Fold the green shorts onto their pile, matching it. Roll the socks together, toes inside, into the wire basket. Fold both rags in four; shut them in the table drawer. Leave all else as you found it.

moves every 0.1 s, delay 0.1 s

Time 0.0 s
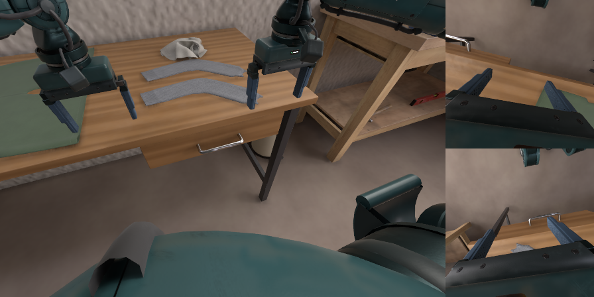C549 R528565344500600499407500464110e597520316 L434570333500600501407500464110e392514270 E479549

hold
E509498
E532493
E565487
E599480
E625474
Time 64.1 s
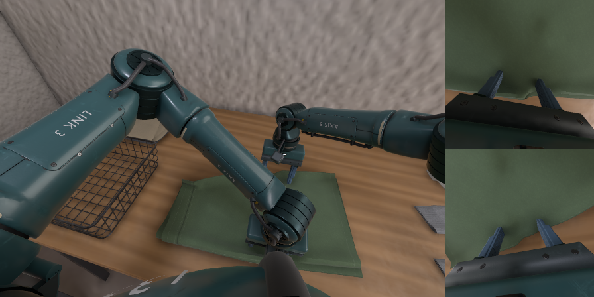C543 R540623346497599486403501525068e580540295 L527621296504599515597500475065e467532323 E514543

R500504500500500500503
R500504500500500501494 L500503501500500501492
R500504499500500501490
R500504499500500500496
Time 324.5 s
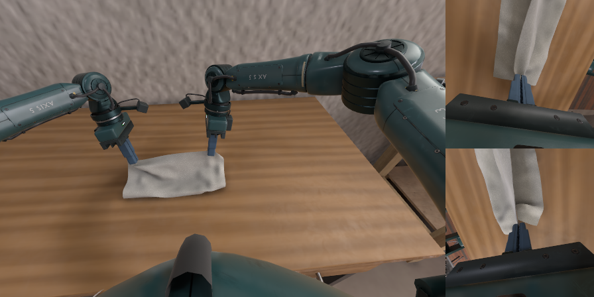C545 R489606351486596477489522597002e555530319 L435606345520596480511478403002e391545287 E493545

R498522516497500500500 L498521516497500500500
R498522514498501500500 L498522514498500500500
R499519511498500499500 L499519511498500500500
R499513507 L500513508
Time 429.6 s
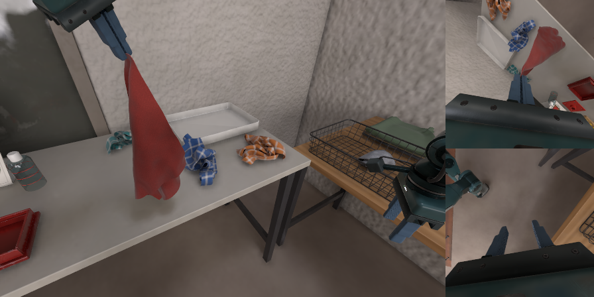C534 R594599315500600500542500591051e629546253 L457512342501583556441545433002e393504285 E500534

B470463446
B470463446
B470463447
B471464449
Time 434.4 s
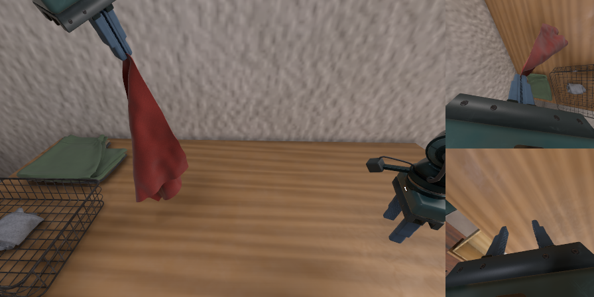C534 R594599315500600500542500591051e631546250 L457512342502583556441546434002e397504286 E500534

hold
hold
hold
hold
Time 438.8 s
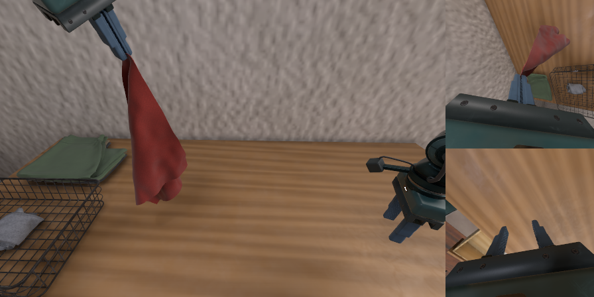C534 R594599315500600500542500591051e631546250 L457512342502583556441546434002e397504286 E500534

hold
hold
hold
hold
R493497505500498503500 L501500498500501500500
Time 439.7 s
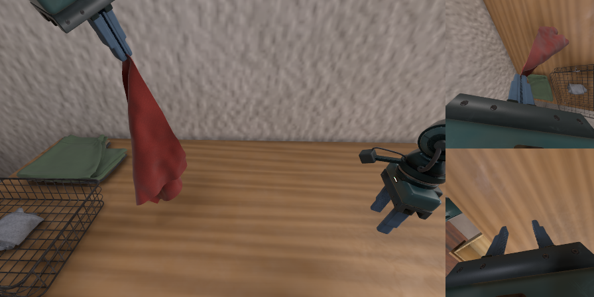C534 R586596320490600500535503594051e630548254 L458512341503583556439546435002e396505285 E500534

R466488522500491513500 L503501493500504500500
R466488520501491513500 L503501493500504500500
R466487519501491514504 L503501493500504500500
R466488516501491514500 L503501492500504500500
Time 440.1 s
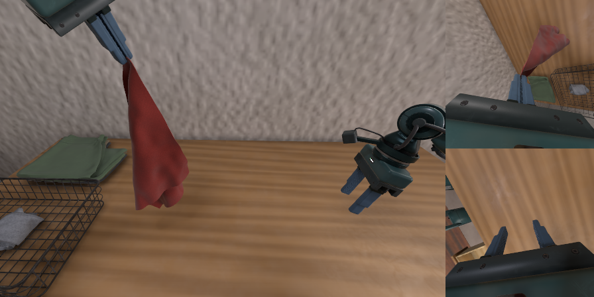C534 R572591329471596498521508597057e626552265 L459512338506583556435546439002e395505285 E500534

R466489514501491513500 L502501493500504500500
R466489511501491513500 L502501493500504500500
R466489508501491513500 L503501493499504500500
R467490505500491513500 L503502493499504500500
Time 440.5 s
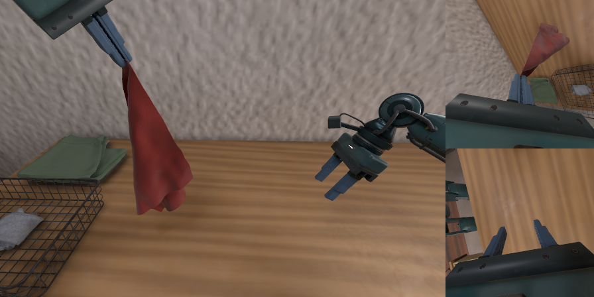C534 R558586335454588494506510599058e620555274 L460513335509583555432546443002e393506284 E500534

R467490502500491514503 L503502493500504500500
R467490500499491514500 L503501493500504500500
R467491498499491513500 L503501493500503500500
R467490498499491513500 L502501493500503500500
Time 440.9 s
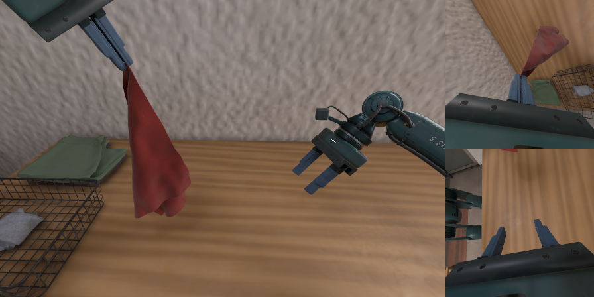C534 R544582335439578486491511599061e615558280 L461513332513583554429546446002e392507284 E500534

R467490498498491514500 L502501494500504500500
R467491498498491514500 L503501494500504500500
R467492498498491513500 L503501493500504500500
R468491497498491513500e482507514 L503501493500503500500
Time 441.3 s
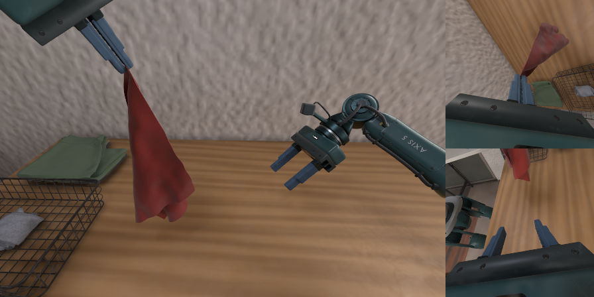C534 R530578335427564476477510597061e609562285 L462514329515583554426546450002e392507283 E500534

R468491497498491513500 L502501493500503500500
R468491498499491514500 L502501494500504500500
R468492498499491514500 L502501494500504500500
R469492497498491513500 L502501494500504500500
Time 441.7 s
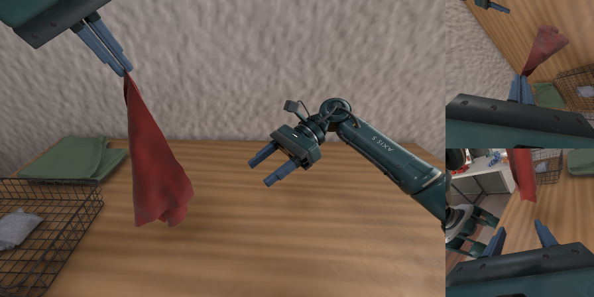C534 R516574334420548464462506592061e600566291 L463514326518583553424546454002e391508283 E500534

R470492496498492513500 L503501494500503500500
R475494497499493511500 L502501495500503500500
R482496498499495508500 L502501496
R491498499 L501500498500501500500
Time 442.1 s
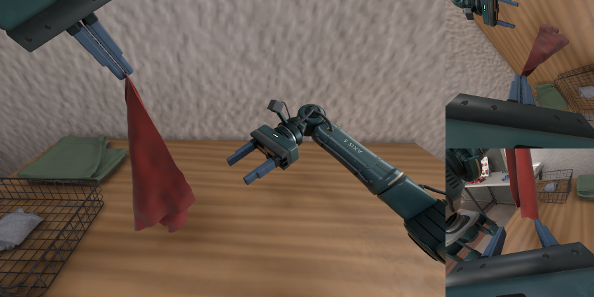C534 R505571332418534454452501588061e590570296 L464515324520583552422546457002e390508282 E500534

hold
R500500500500500500500
hold
hold
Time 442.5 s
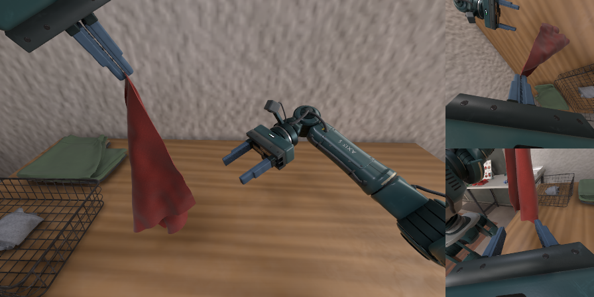C534 R503571332418532453450500587061e588571297 L464515324520583552422546458002e390508282 E500534

hold
L500500499
hold
L500500499
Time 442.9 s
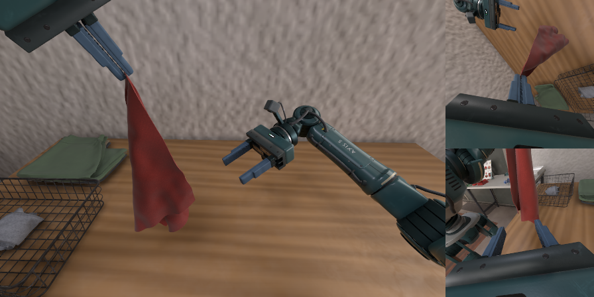C534 R503571332418532453450500587061e588571297 L464515323520583552422546458002e390508282 E500534

hold
hold
hold
hold
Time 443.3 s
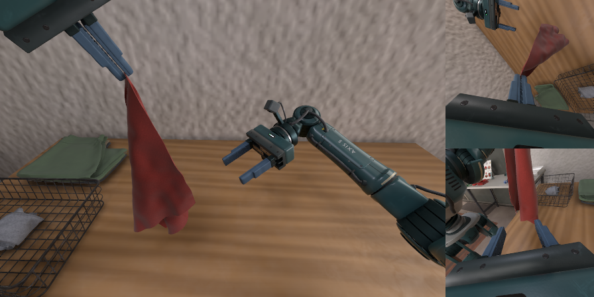C534 R503571332418532453450500587061e588571297 L464515323520583552422546458002e390508282 E500534

hold
R495501495500500500496
R489502489500500500489
R482503483
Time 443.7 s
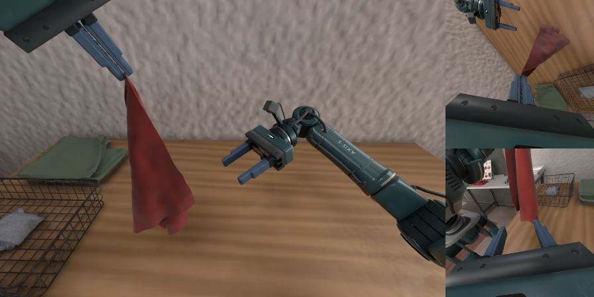C534 R502571331418532453450500587052e588571296 L464515323520583552422546458002e390508282 E500534

R478504481500500500493
R475506480
R473507480500500500494
R472507481
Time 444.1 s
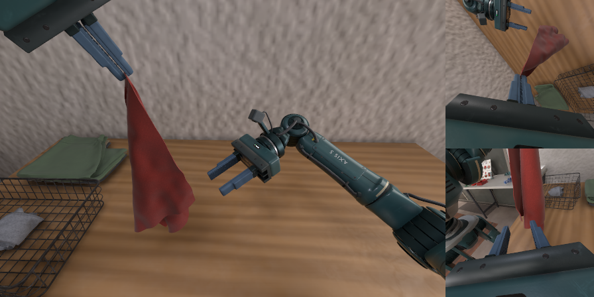C534 R492573323418532453450500587038e587575295 L464515323520583552422546458002e390508282 E500534

R474508484500500500497
R478507487
R484505492
R491503495
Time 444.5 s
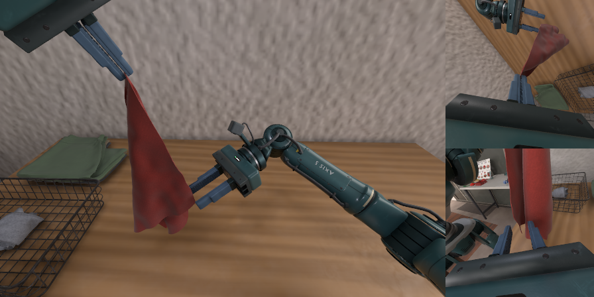C534 R482576316418532453450500587034e583578295 L464515323520583552422546458002e390508282 E500534

hold
hold
hold
hold
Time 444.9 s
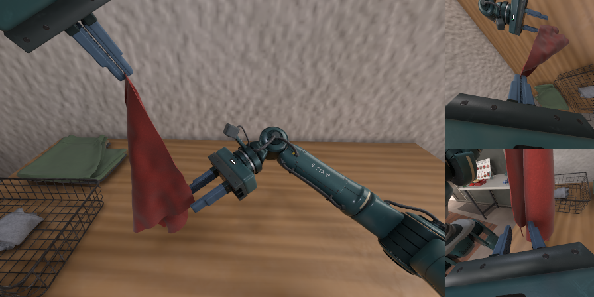C534 R481576316418532453450500587034e582579295 L464515323520583552422546458002e390508282 E500534

hold
hold
R500500500500500500466
hold
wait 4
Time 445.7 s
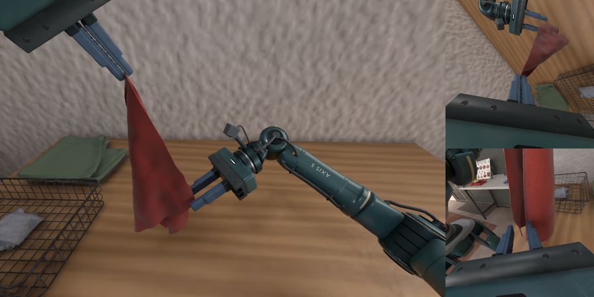C534 R481576316418532453450500587021e582579295 L464515323520583552422546458002e390508282 E500534

hold
hold
hold
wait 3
R505498502501501498500 L499501501498498499500
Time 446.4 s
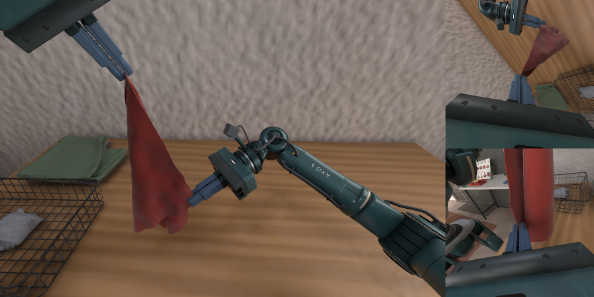C534 R481576316418532453450500587002e582579295 L464515323520583552422546458002e390508282 E500534

R511496504501503496500 L497502503496496498500
R518494506502504493500 L496505505494494497500
R521493507502505491500 L495506506492492497500
R523491508502506490500 L494507507491490496500
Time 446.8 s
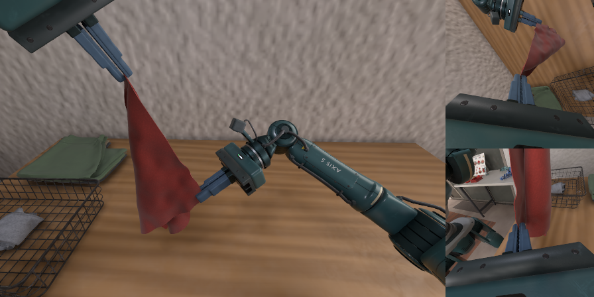C534 R486574318418539457454502589002e585576295 L463516325520586548426545450002e390509282 E500534

R522491508503506490500 L494507506491490496500
R522490508503505490500 L495508506492491496500
R522490508502505490500 L495508506492491496500
R522490509502506490500 L496509507491490496500
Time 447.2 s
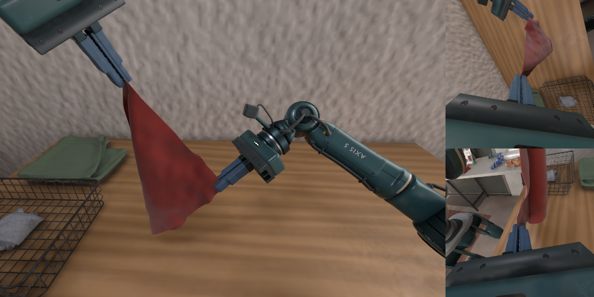C534 R495570321422552465462504592002e593568295 L461519327519590539437542435002e391510284 E500534

R521489509503506490500 L496510506491490495500
R520488508503506490500 L497510506491490495500
R519487508503506490500 L496510506492490496500
R519487509502506490500 L498511506491491496500
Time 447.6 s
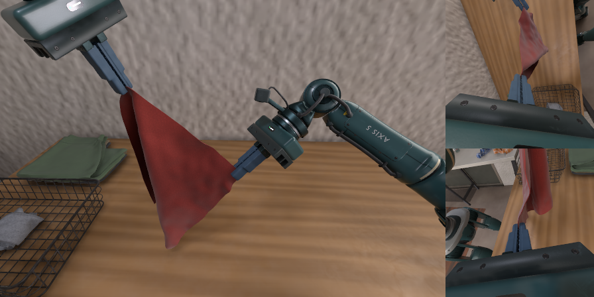C534 R504566325428564474471506595002e598560295 L459523330520593530450536421002e391512285 E500534

R519487509502506490500 L500512506491491496500e501502502
R518487509503506490500 L501512506491490496500
R517486509503506490500 L501512505492490496500
R516485509503505490500 L501513505492491495500
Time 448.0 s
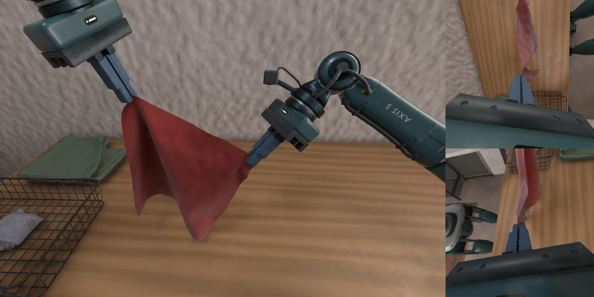C534 R512560328436575482480505598002e600552296 L459528333522595520464527411002e391513286 E500534

R516484509502505490500 L501514506491491495500
R514484509502506490500 L501514506491490495500
R514484509503506490500 L503514506491490496500
R513484509503506490500 L504513506492490496500
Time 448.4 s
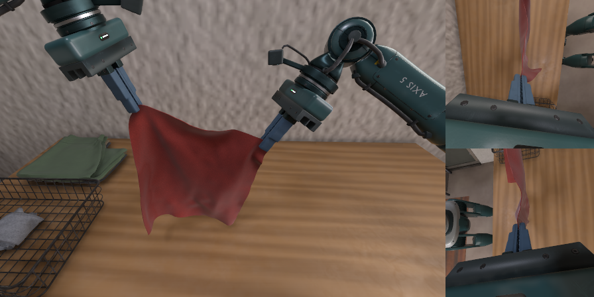C534 R518554332447584490488505599002e600544297 L460534335527596512478518404002e391516288 E500534

R512484509503506490500 L505514505492491496500
R511484509503506490500 L506515505491491496500
R510484509503506490500 L507514505491491496500
R508486507502504492500e495480501 L506512505493492496500
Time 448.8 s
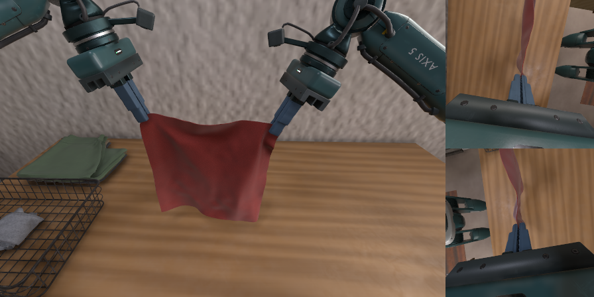C534 R524547336459591497497501600002e598536298 L462540337531595503492506400002e393519290 E500534

R506490506501503494500e496481500 L505509503495494497500
R503494503501502497500e499488499
L501501501
hold
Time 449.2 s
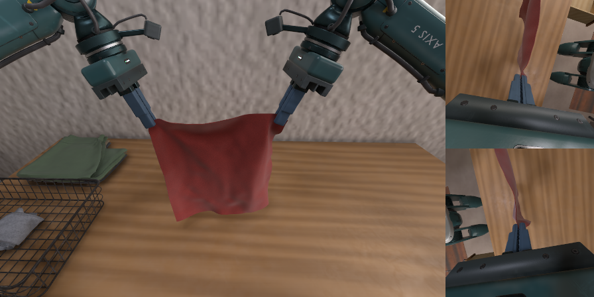C534 R526543338466594500501500600002e596529298 L464543338534594500499500400001e394521292 E500534

hold
hold
hold
hold
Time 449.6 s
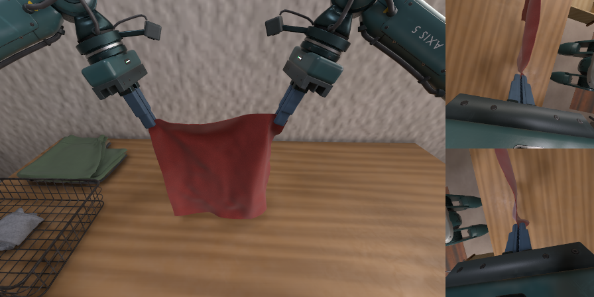C534 R526543338465594500501500600002e597529298 L464544339534594500499500400001e394521292 E500534

hold
hold
hold
hold
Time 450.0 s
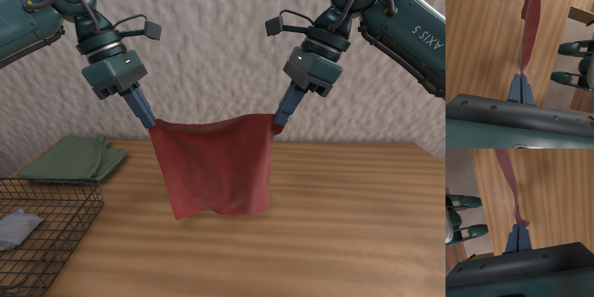C534 R526543338465594500501500600002e596529298 L464544339534594500499500400001e394521292 E500534

hold
hold
hold
hold
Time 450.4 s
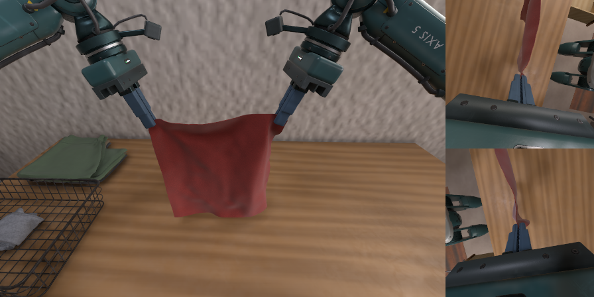C534 R526543338465594500501500600002e596529298 L464544339534594500499500400001e394521292 E500534

hold
hold
hold
hold
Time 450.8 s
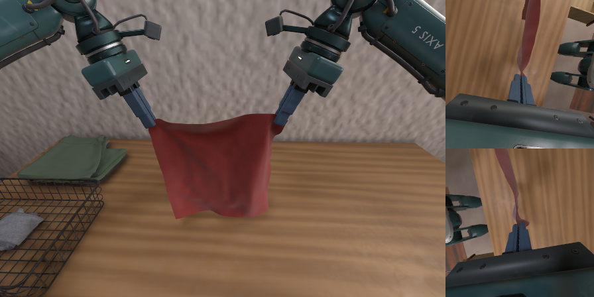C534 R526543338465594500501500600002e596529298 L464544339534594500499500400001e394521292 E500534

hold
hold
hold
hold
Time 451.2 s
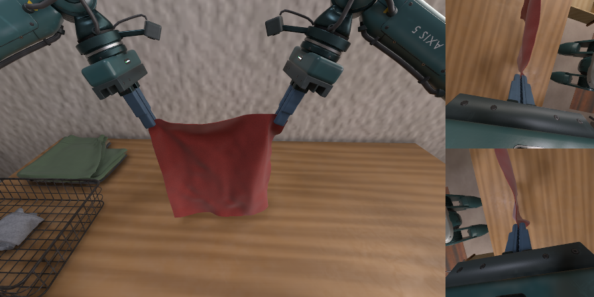C534 R526543338465594500501500600002e596529298 L464544339534594500499500400001e394521292 E500534

hold
hold
hold
hold
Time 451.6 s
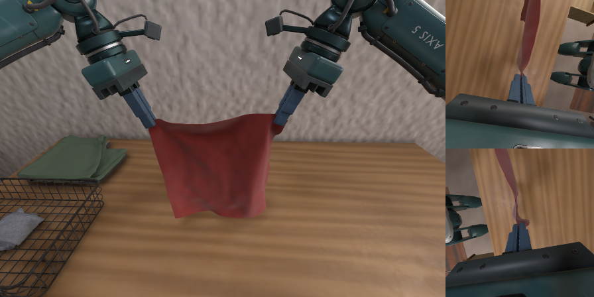C534 R526543338465594500501500600002e596529298 L464544339534594500499500400001e394521292 E500534

hold
hold
hold
hold
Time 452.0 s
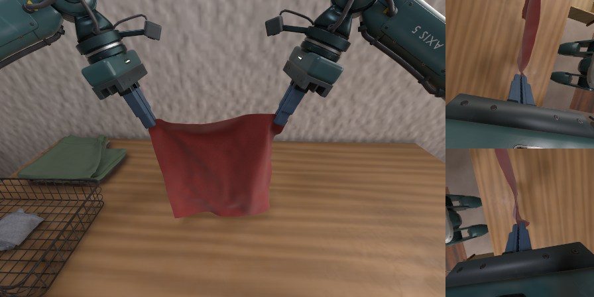C534 R526543338465594500501500600002e596529298 L464544339534594500499500400001e394521292 E500534

hold
hold
hold
hold
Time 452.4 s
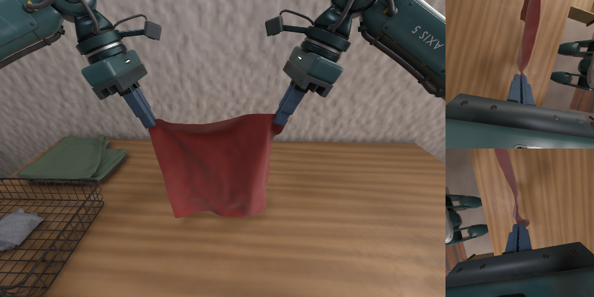C534 R526543338465594500501500600002e596529298 L464544339534594500499500400001e394521292 E500534

R500500501
R500500505 L500500505
R500501511501500499500 L499500511501500500500
R500501519503500498500 L499501518502499501500
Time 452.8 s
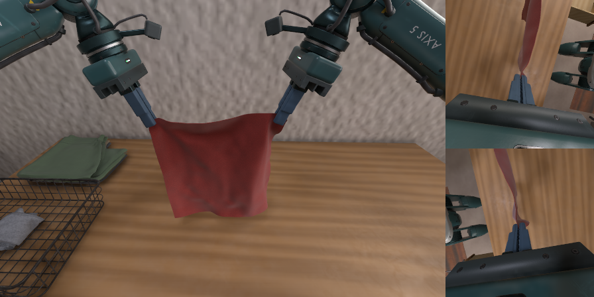C534 R526543340466594501501500600002e596529298 L464543340534594500499500400001e394521292 E500534

R500500524504500498500 L499501523503499502500
R500500526504500498500 L500501526504500502500
R500502526504500498500 L500502527504500502500
R500503526504501498500 L500502527505499502500
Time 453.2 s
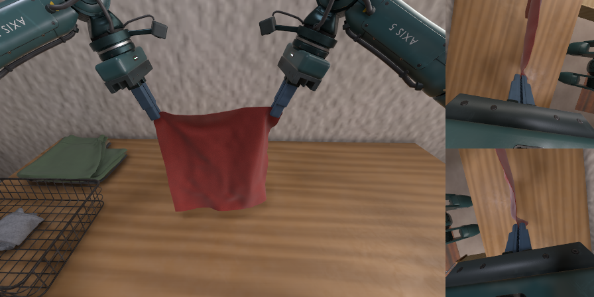C534 R526544349468595505500495600002e592528300 L463544350532595504499505400001e398521295 E500534

R500503526504501498500 L499503526505499502500
R500505525504500498500 L500505525504500502500
R500508524504500498500 L500509524503500502500
R500513522504501497500 L500513522503499503500
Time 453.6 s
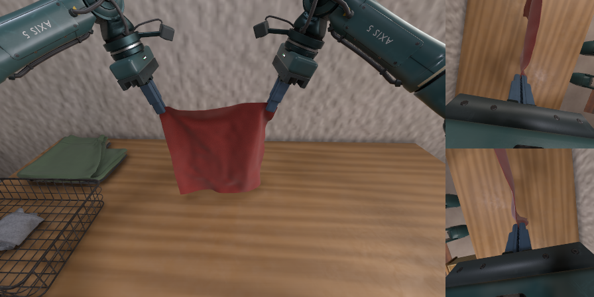C534 R526546360471595510500490599002e586526303 L463546360529595509499510401001e404520298 E500534

R500517519503501497500 L500517518504499503500
R500520510503500498500 L500520510
R500521501502500499500 L500522501502500501500
R500521492 L500521492
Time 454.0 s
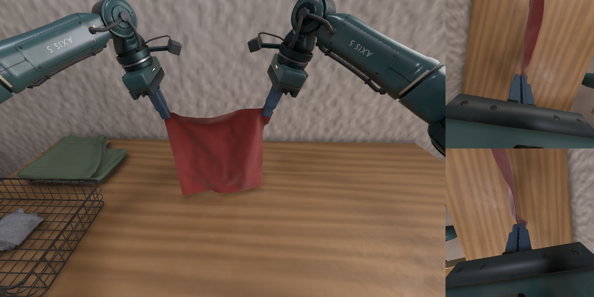C534 R526553366475596514500486599002e583528304 L463553366526596513500514401001e407523301 E500534

R500520486 L500519485
R500519483 L499519483e484507492
R500518482500500500500 L500518482e485506492
R500517482 L500517481e486505492
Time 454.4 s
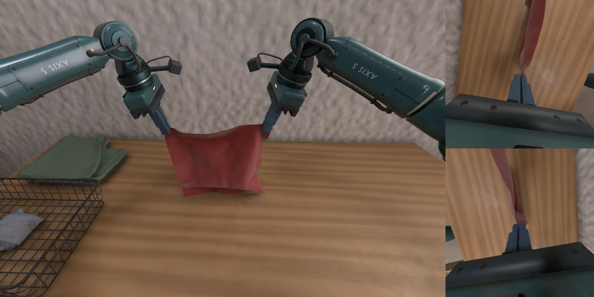C534 R526562360475596515500485599002e589534303 L463562361525596514500515401001e401526298 E500534

R500516481 L500516480
R500516480 L500515479
R500515480 L500514479
R501514480 L500514479
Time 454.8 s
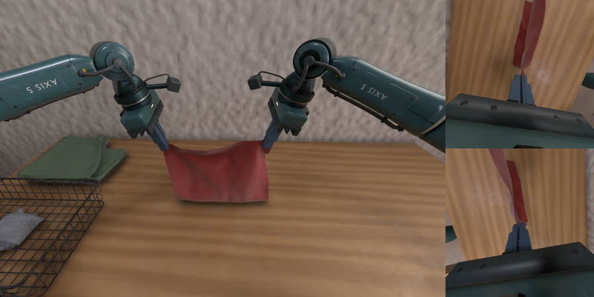C534 R526568352475596515500485599002e595538300 L463568352525596514500515401001e395529295 E500534

R501514479 L500514479
R500514479 L500515479
R500515479 L500515479
R500515480499500500500 L500515480499500500500
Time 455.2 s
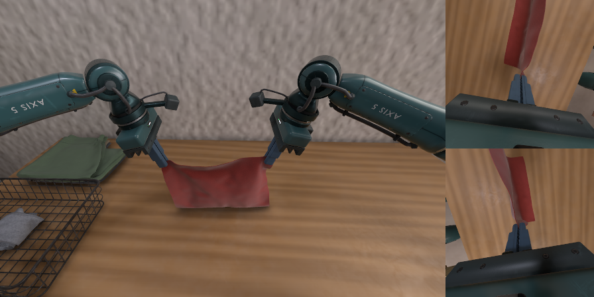C534 R526574343475596515500485599002e600542297 L463574343525596514500515401001e390532291 E500534

R500516480498500500500 L499515480498500500500
R499516480498500500500 L500516480497500500500
R500516480497500500500 L500516480497500500500
R500517480497500499500 L500516480497500500500
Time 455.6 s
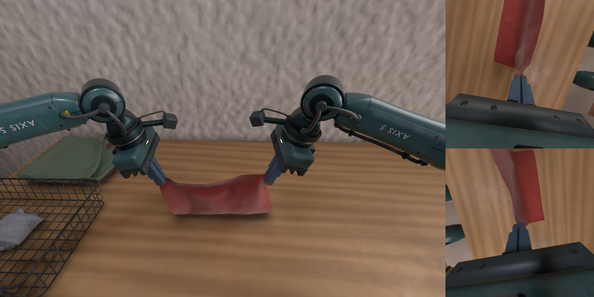C534 R525581335475596513500487599002e604545294 L463581335525596512500512401001e386534288 E500534

R500517481497500499500 L500516480497500500500
R500517481498500500500 L500516480497500500500
R500516481498500501500 L500517480
R500517480497500500500 L500517480498500500500
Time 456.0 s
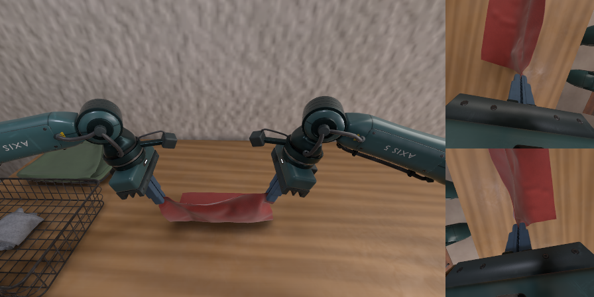C534 R526588326475596509500491600002e606548291 L463588327525596508500508400001e384537285 E500534

R500516481497500500500 L500516481497500500500
R500514485498500500500 L500513485
R500510489498500500500 L500509489498500500500e498501497
R500505494 L500505494e498498498
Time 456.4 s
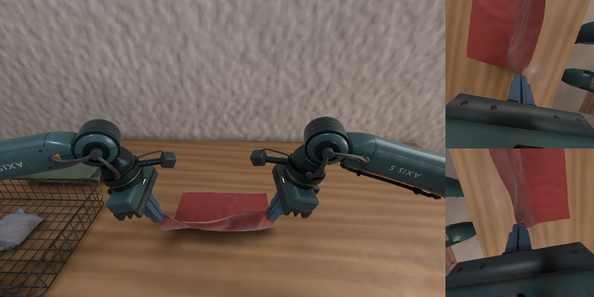C534 R525594319475597506500494600002e609551289 L463594319525597505500506400001e382540283 E500534

Re501496500 L500502498
hold
hold
hold
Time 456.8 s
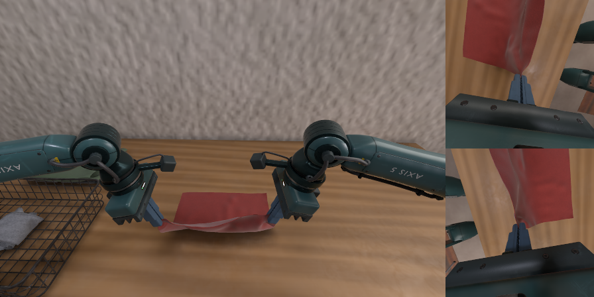C534 R526594318475597504500495600002e609550289 L463594318525597504499505400001e381539283 E500534

hold
hold
R501499505499500500500 L500499506499500500500
R502498511497501500500 L501498512497500500500
R503497519495501500500 L502497520495500500500
